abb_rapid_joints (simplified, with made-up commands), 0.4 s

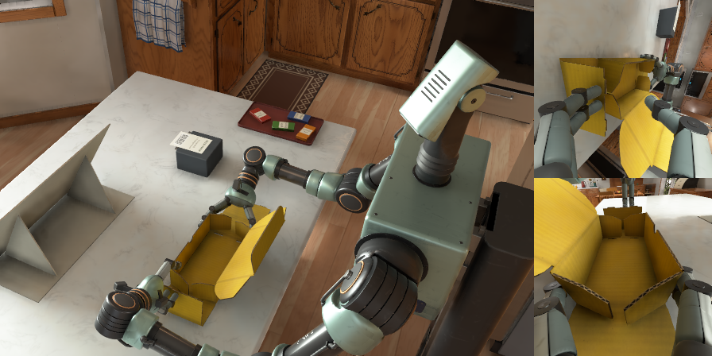R joints 23 9 66 76 -96 -4, 525 -96 959, -5 93 -37, 100 5 0, 126, tips 0 -82 141, 12 69 148, -12 66 146. L joints 24 16 83 74 -100 103, 536 153 1026, 1 -83 -55, 1 -55 83, 60, tips 0 40 145, 12 -37 146, -12 -37 146. Torso joints 814. Base. Camera 58 787 2073, 27 -69 -67, -91 -41 4
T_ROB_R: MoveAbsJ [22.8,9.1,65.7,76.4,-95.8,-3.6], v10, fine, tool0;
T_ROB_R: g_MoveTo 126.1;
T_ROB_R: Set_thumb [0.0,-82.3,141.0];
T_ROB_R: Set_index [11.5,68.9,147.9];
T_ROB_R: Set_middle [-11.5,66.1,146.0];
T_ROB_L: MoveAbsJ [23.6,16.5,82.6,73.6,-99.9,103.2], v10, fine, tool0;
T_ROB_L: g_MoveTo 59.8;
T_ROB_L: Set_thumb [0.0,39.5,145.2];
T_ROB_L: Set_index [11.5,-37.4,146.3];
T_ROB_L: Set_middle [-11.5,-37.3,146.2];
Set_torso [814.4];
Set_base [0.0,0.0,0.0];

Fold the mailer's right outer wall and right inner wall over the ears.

T_ROB_R: MoveAbsJ [22.7,9.2,65.3,76.2,-95.5,-4.1], v10, fine, tool0;
T_ROB_R: g_MoveTo 118.0;
T_ROB_R: Set_thumb [0.0,-61.8,149.0];
T_ROB_R: Set_index [11.5,59.9,150.9];
T_ROB_R: Set_middle [-11.5,42.5,149.0];
T_ROB_L: MoveAbsJ [23.7,17.2,81.3,75.0,-99.8,102.0], v20, fine, tool0;
T_ROB_L: g_MoveTo 68.9;
T_ROB_L: Set_thumb [0.0,47.5,145.2];
T_ROB_L: Set_index [11.5,-46.6,146.3];
T_ROB_L: Set_middle [-11.5,-44.8,146.0];
